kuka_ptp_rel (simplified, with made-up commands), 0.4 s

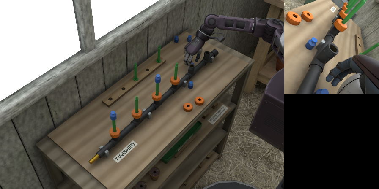R joints 74 51 -76 82 110 -67 -58, 523 -185 934, 0 0 -100, 16 99 0, 35, tips 13 15 105, 20 63 106, 5 64 106, -8 34 55, -18 33 50. Torso joints 663. Base. Camera -67 816 1960, 45 -50 -74, -74 -67 1

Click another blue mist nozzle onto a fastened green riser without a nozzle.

PTP_REL {A1 -1.18, A2 -0.31, A3 -0.17, A4 -0.59, A5 -0.26, A6 0.97, A7 -0.92}
GRIP(19.9)
SET_thumb({thumb_x -0.3, thumb_y 5.8, thumb_z 0.1})
SET_index({index_x 0.0, index_y -9.2, index_z 0.1})
SET_middle({middle_x 0.0, middle_y -8.2, middle_z 0.0})
